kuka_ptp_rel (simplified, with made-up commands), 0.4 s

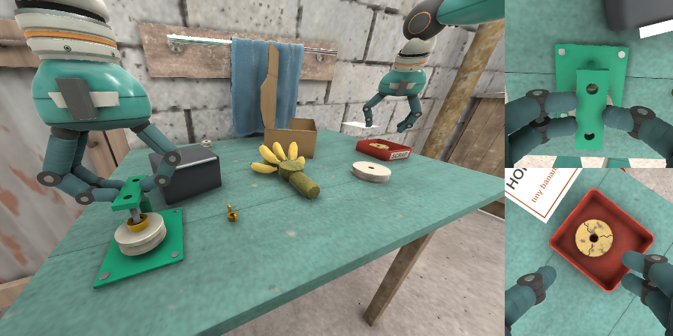R joints 78 90 -58 85 78 -74 156, 570 -534 104, 24 -24 -94, -73 -69 -1, 59, tips 0 -39 145, 12 38 147, -12 38 147. L joints 102 53 -74 121 -94 86 6, 404 79 76, 0 0 -100, 10 -99 0, 18, tips 0 19 129, 12 -16 130, -12 -16 130. Torso joints 395. Base. Head -15 26. Camera 186 -24 202, 87 -24 -43, -26 -97 0

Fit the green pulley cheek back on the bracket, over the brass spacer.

R: GRIP(60.0)
L: PTP_REL {A1 -1.02, A2 -0.62, A3 -0.72, A4 -0.22, A5 -1.51, A6 -0.61, A7 0.71}
L: GRIP(3.3)
